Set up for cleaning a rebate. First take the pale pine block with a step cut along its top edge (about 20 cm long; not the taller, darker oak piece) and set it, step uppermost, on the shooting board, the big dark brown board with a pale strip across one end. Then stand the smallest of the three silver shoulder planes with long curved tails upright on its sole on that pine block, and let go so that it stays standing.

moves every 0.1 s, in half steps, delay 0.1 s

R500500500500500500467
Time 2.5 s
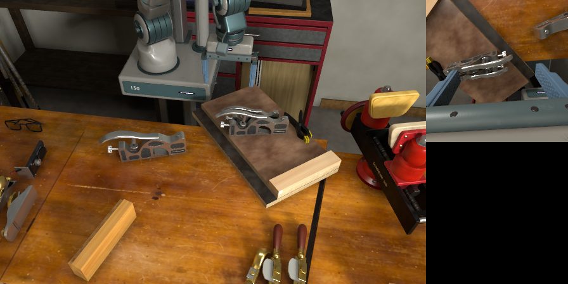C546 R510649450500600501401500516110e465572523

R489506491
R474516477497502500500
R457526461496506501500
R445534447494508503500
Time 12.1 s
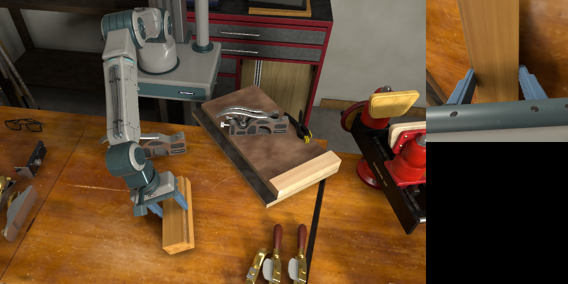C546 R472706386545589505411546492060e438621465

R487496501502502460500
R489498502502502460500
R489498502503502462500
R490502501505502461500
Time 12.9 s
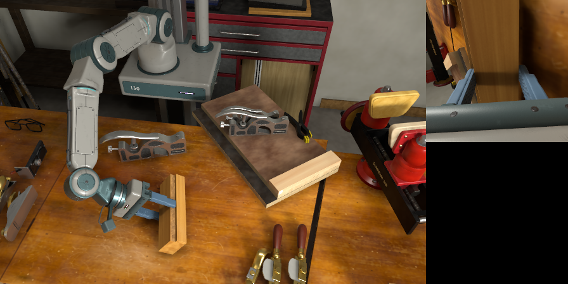C546 R468707386585553506447585497060e416640463

R494512500501502477500
R496510501501500486500
R499508501503500495500
hold
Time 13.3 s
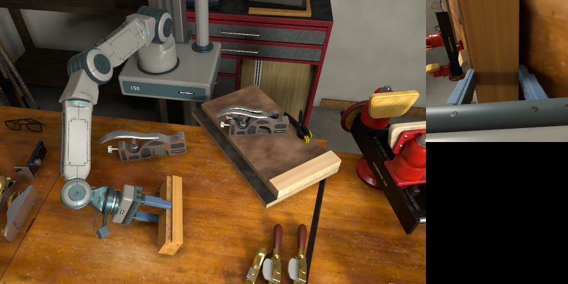C546 R467708386591542505458591496060e413647463

hold
R501508501501500501510
R501508501501500501504
hold
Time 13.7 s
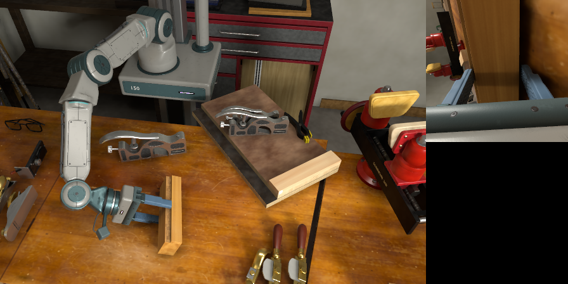C546 R467709386591541505459591497064e413647463

hold
hold
R501504501501500501500
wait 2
R499500501
R494498500
R492496500
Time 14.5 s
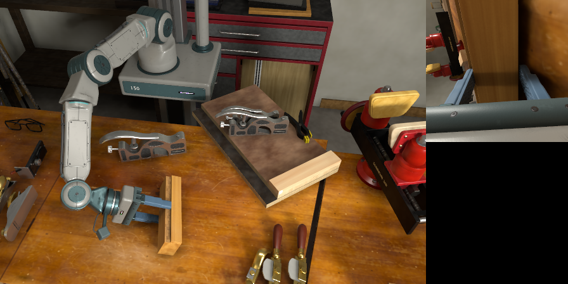C546 R466709386591542506458591497064e413647463

R489494499
R486492499
R483492499
R477490499
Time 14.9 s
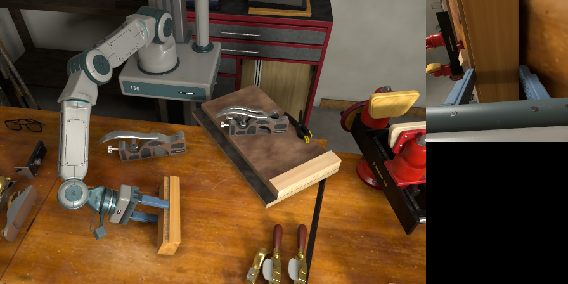C546 R464707386590542506458591497064e412647463

R475484499500500503500
R479464500499500511500
R486446502497502521500
R494446505496504531500
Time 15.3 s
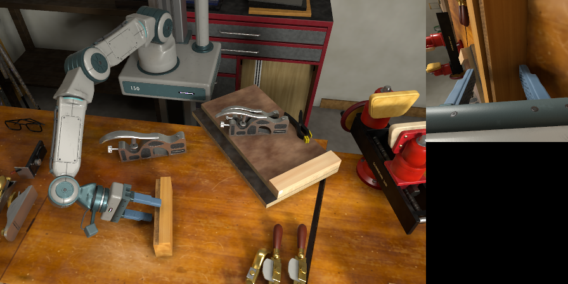C546 R459702386588547505453588497064e412639465

R500462508494504535500
R504478513494506538500
R505488514492506539500
R506492516491506538500
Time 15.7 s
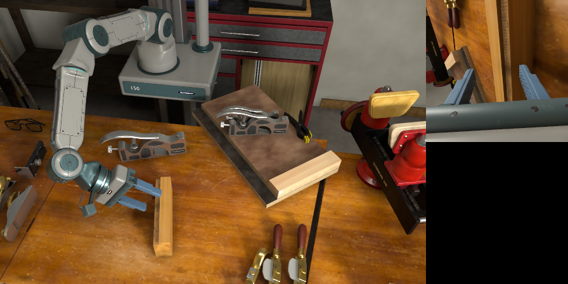C546 R459695388574567500433574496064e417620470

R508494515490506536500
R508498515490506536500
R509498516489506539500
R509498516489504539500
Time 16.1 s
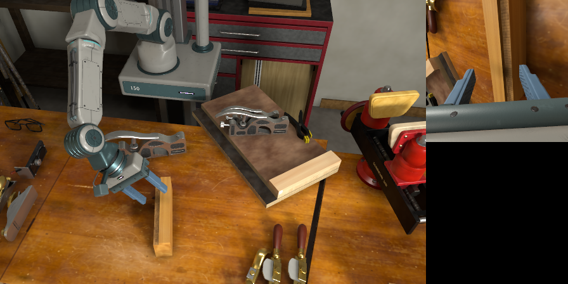C546 R461695391554584492416554495064e427606476

R509496516488504538500
R508498515488504538500
R508498517488504538500
R509496516488502538500
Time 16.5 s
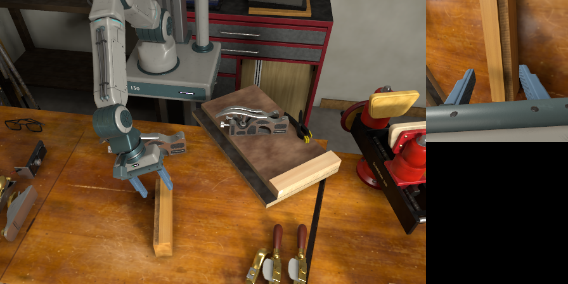C546 R463695394529594483404528494064e440596482

R509494516490502536500
R506494513490500531500
R505496509490500525500
R503498506495500515500
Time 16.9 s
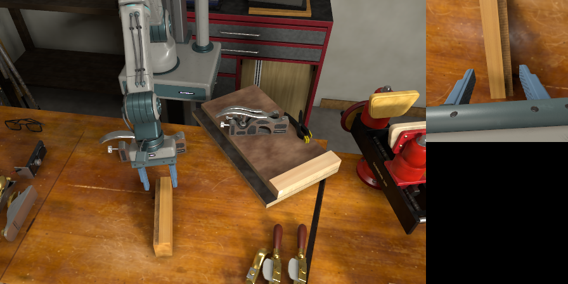C546 R465694397506597476400505493064e453591487

hold
R497500500
hold
hold
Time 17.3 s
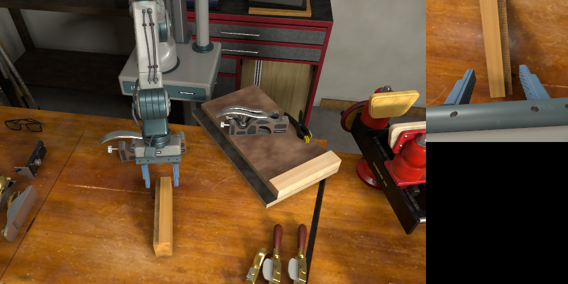C546 R465693398502597474400500494064e454591488

hold
R501502501
hold
hold
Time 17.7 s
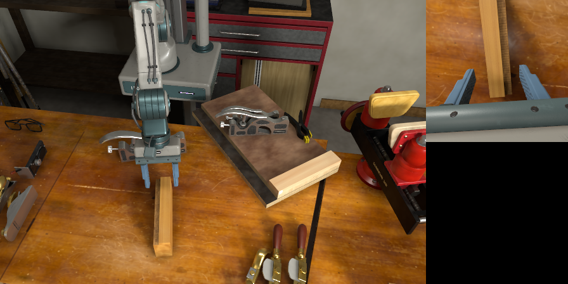C546 R465694398502597474400500494064e455591488

hold
R499516490500500500513
R498532477500498500500
R500550465
R499556457500498500500
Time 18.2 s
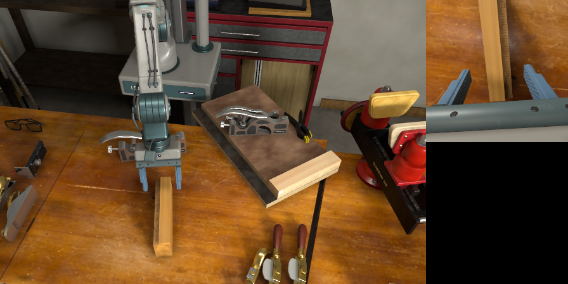C546 R465698395502597474400500493077e455595483

R501556459
R502550463
R503536473
R502524482
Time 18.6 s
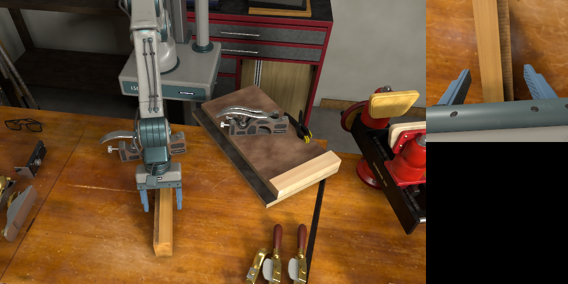C546 R465709387502597475400500492077e455605475

R499512490
hold
R500500500
hold
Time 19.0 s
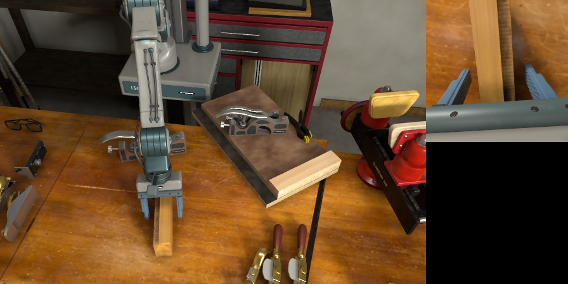C546 R465711385502597475400500492077e455607474

hold
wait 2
R499498501
hold
hold
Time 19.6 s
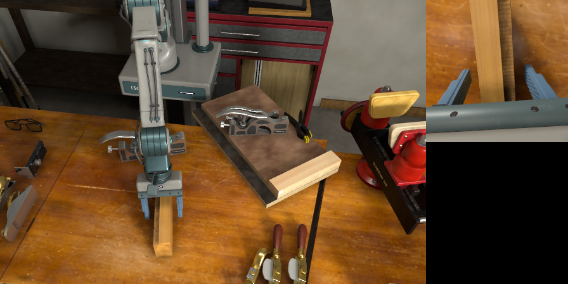C546 R465711385502597474400500492077e455606474

hold
R500500500500500500460
R500500500500500500460
R500500500500500500460
R500500500500500500460
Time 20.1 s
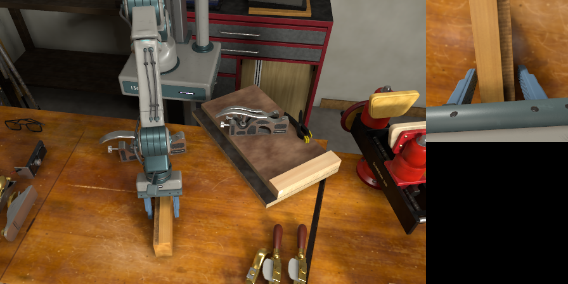C546 R465711385502597474400500492041e455606474

R500500500500500500490
R500500500500500500490
R500490500500500500490
R501474501
R510452505500494500500
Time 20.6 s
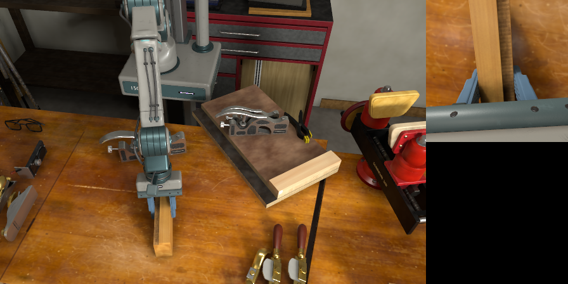C546 R465710385502597475400500492042e455605474

R523434514499486501500
R541434525500478500500
R559448536500470500500
R567468542500464500500
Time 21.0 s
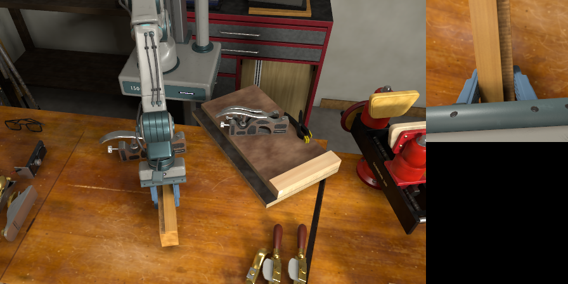C546 R471698389505597475402500481042e455598480

R571482543500462500500
R571488543500464500500
R571488543500464500500
R571490543500462500500
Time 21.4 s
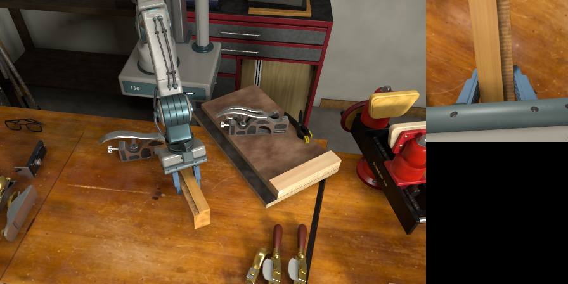C546 R486695397511597477410500456042e457594485

R570490542501462499500
R567492542501464499500
R566492543500464500500
R566492543500462500500
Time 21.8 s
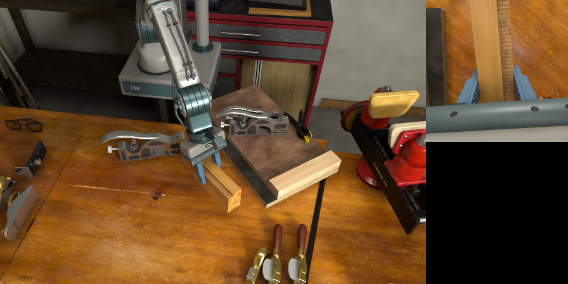C546 R500693406517597481425500434042e458592487

R566492540500462500500
R562496539500462500500
R562496539500464500500
R559496539500464500500
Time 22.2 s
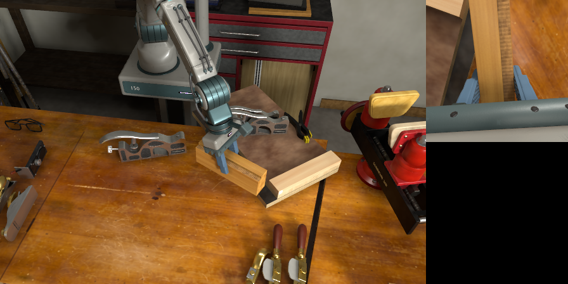C546 R514692414522597486446500416042e460592487

R559496539500464500500
R558498537501462499500
R558498537501462499500
R555498537500462500500
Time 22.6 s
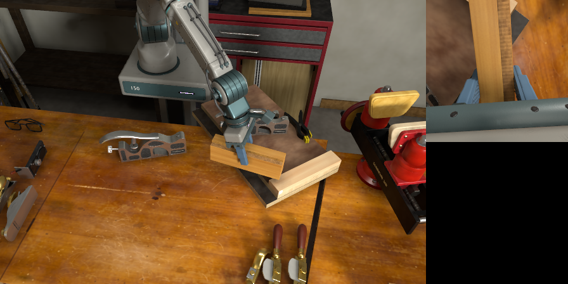C546 R526692422525597493470500405042e462593486

R555496537500464500500
R556498538500464500500
R562502542500464500500
R564504542500468500500
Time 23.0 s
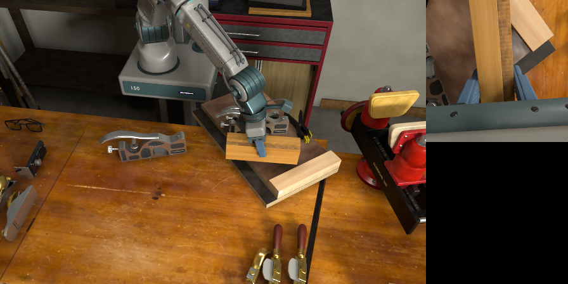C546 R537692430526597499496500400042e466596485

R564506542500476500500
R555508534499486499500
R541508525
R525504515
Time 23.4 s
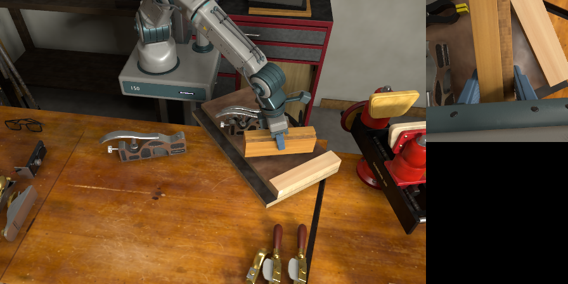C546 R550694437526597503512500401042e472598485

hold
R501498501
hold
hold
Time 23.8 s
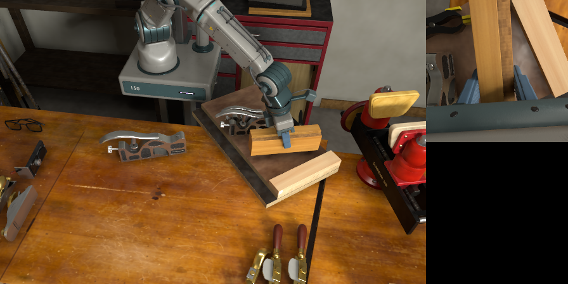C546 R552694439526597502511500401042e473598485

R499516501
R499530501
R499536501
R500526500
R499518501
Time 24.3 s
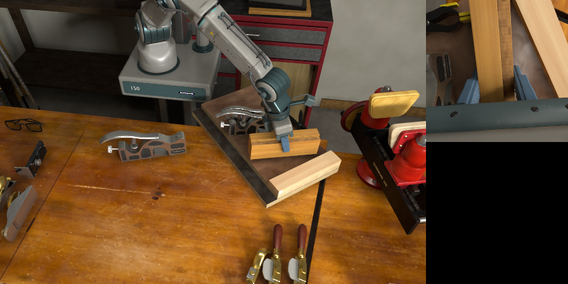C546 R552700439526597503511500401042e474601483

R500512500
hold
hold
R500508500500500500522
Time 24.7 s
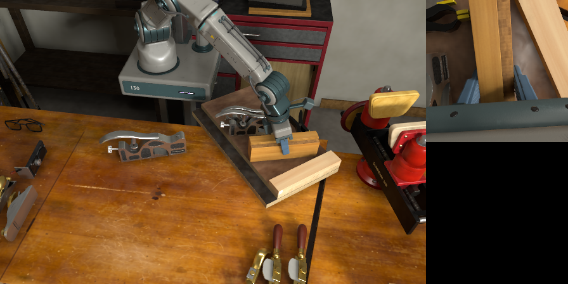C546 R552701439526597503511500401042e475601483

hold
hold
hold
hold
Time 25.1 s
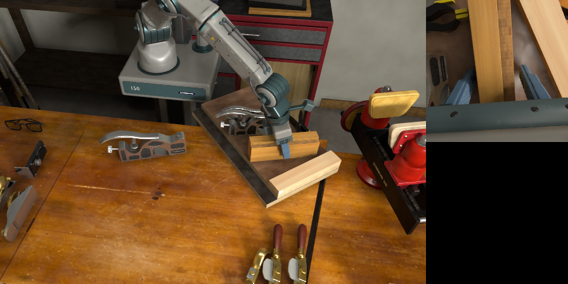C546 R552703439526597503511500401064e475602482

R499500499
hold
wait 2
R500478500
R499452501
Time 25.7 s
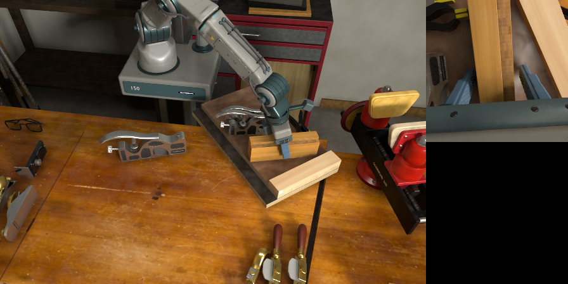C546 R552703439526597503511500401064e475601483

R497426505
R491418516501500504500
R479424540501502510500
R465438566498504515500
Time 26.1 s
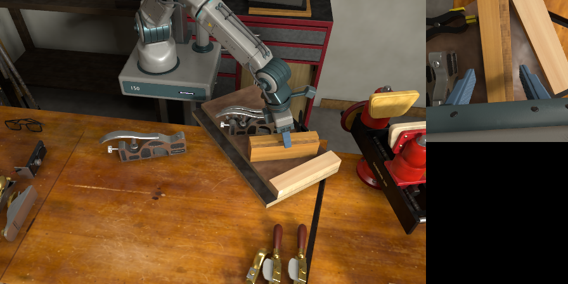C546 R551688441524597503511500401064e472593490

R454462587498504518500
R451482595497504521500
R451494592500504521500
R454494587500504521500
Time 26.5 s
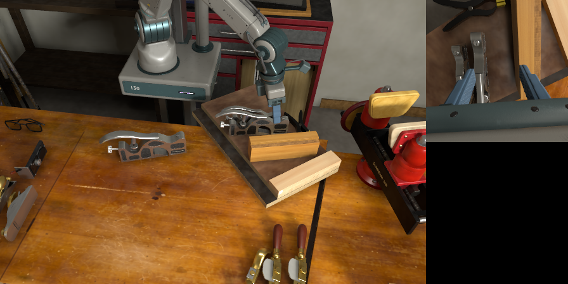C546 R542681459511599500508499400064e470581504

R461494573499504517500
R469496555499502514500
R484500530
hold
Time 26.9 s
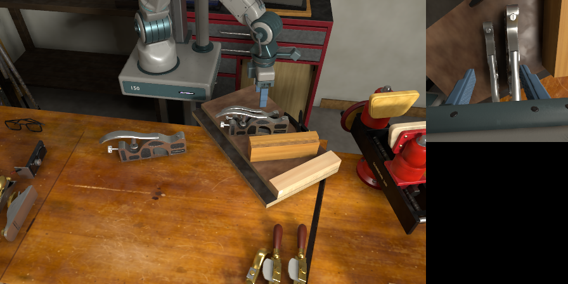C546 R534680472500600500506499400064e469577512

R499500501
hold
R499500501500500500461
R497510500
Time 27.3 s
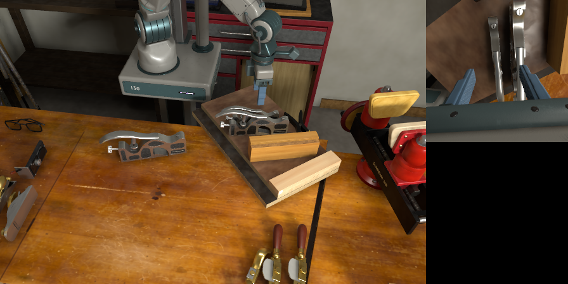C546 R534680473500600500506500400064e469577512

R496522498500498500500
R493534498
R495544497500498500500
R496558498500498500500
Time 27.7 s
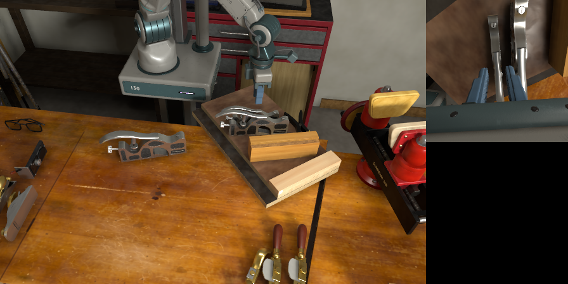C546 R533685472500600500507500400025e470578510

R497566500
R499562499
R500552500
R500540500
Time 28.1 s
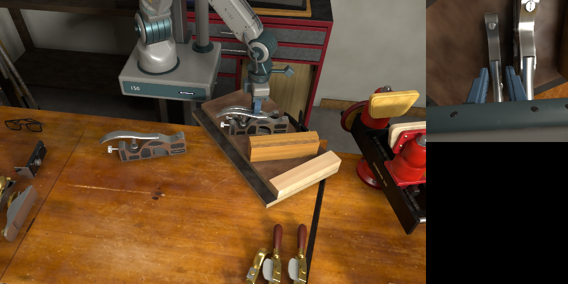C546 R533698472500600500508500400025e474583504

R500528500
R500514500
hold
R499500501
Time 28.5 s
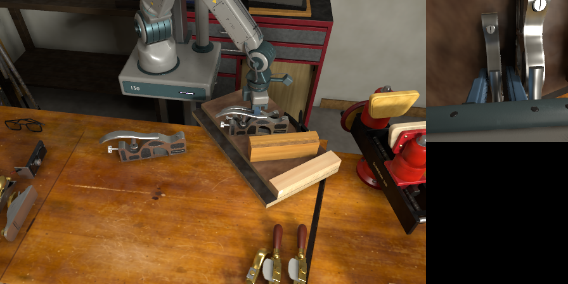C546 R533703472500600500508500400025e475584503

hold
R499500499500500500475
hold
R500500500
hold
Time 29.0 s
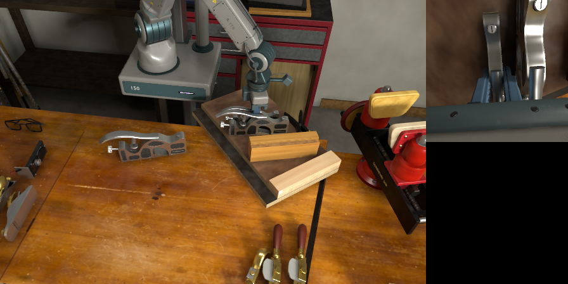C546 R533703472500600500508500400016e475584503

R500498500
R500482500
R500460500
R500432500
R499410501
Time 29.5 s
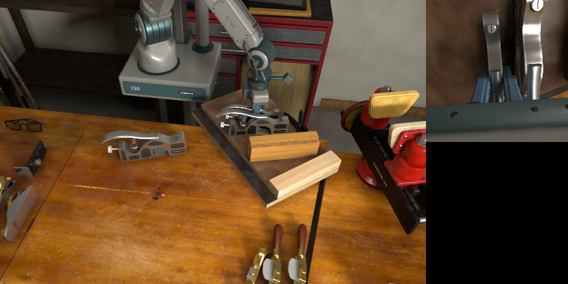C546 R533698472500600500508500400016e473582506

R500396500
R503390495
R516398473
R530416446500498500500
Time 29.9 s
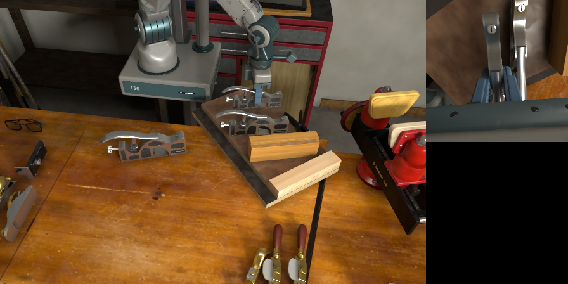C546 R533677471500600500508500400016e468576513

R542452422
R552480408500498500500
R555500402500496500500
R555508405
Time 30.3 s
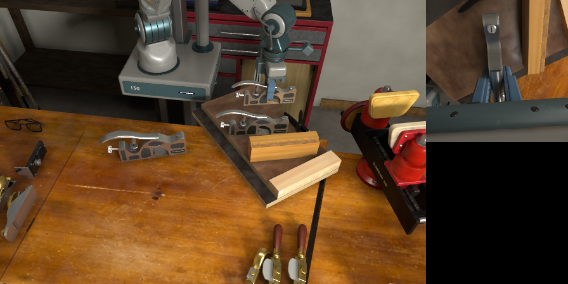C546 R542669455500600501510501400016e475585501

R544526426
R528542451
R514544477499498499500
R505534490
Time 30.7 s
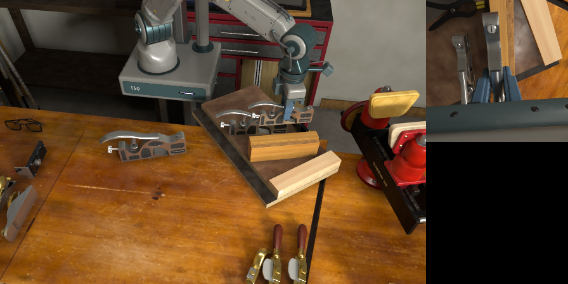C546 R550676441500600501511501401016e482596492

R499516499
hold
R499496501
hold
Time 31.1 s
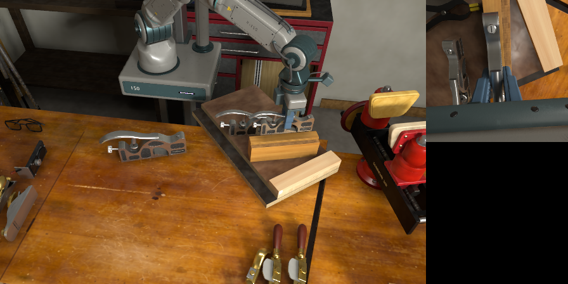C546 R551680441500600500512500401016e482596491

R499498501
R500510503
R500522503
R500526500
R500520500
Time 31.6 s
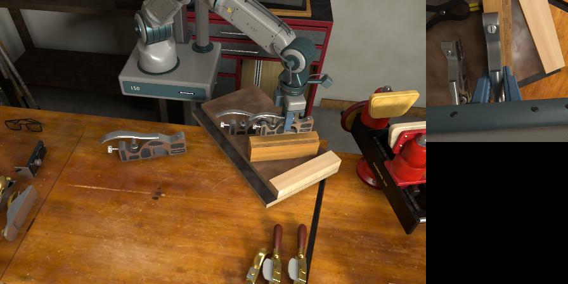C546 R551683441500600500512500401016e483598490

R499512501
R499508501
hold
hold
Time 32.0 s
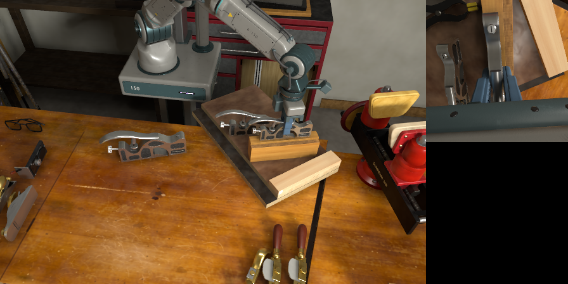C546 R551686441500600500512500401016e483598490

R499506501500500500539
hold
R500504500
hold
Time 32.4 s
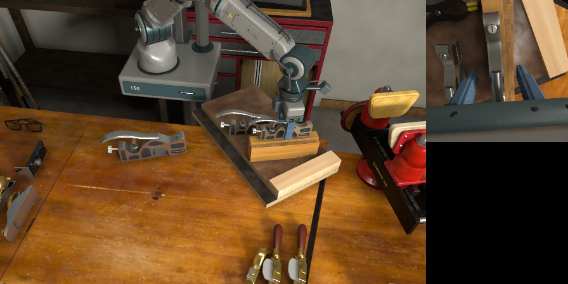C546 R551687441500600500512500401055e483598490

R500490500
R499472501
R500448500
R500426500
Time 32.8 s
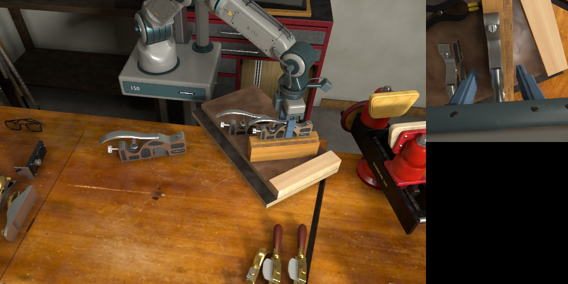C546 R551681441500600500512500401055e482597491

R500412500
R499406501
R499410501
R500426500
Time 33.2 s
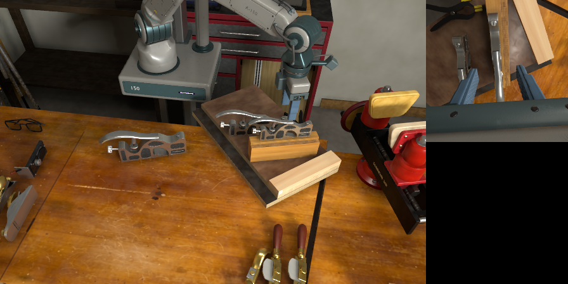C546 R550663441500600500512500401055e481593494

R500450500
R500478500
hold
hold
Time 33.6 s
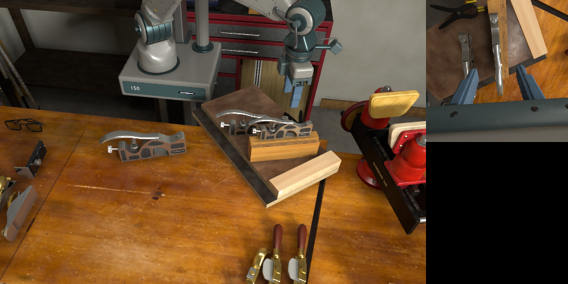C546 R551656441500600500512500401055e481592495

hold
hold
hold
hold
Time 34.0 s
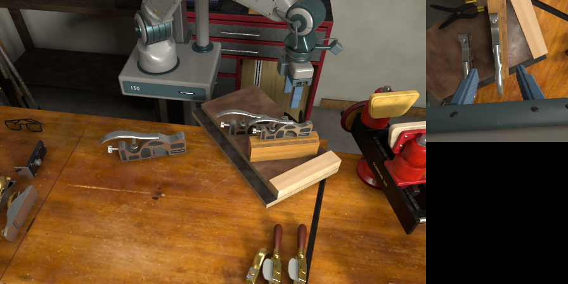C546 R551657441500600500512500401055e481592495

hold
hold
hold
hold
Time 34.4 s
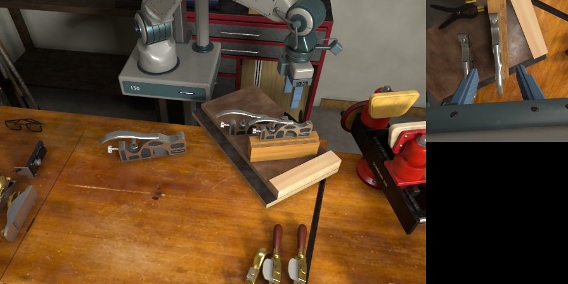C546 R551657441500600500512500401055e481592495

done
